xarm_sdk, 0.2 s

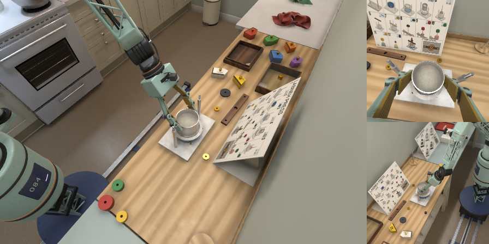R 745 292 931, 49 -28 -83, -49 -87 0, 104. Base. Camera 788 -196 1626, -6 55 -83, 100 6 -3
arm.set_servo_cartesian([744.7, 292.5, 930.8, 180.0, -34.2, -29.6])
arm.set_gripper_position(502)
base.move(0.0, 0.0, 0.0)

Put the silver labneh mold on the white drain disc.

arm.set_servo_cartesian([744.8, 292.5, 928.2, 180.1, -34.2, -29.7])
arm.set_gripper_position(561)
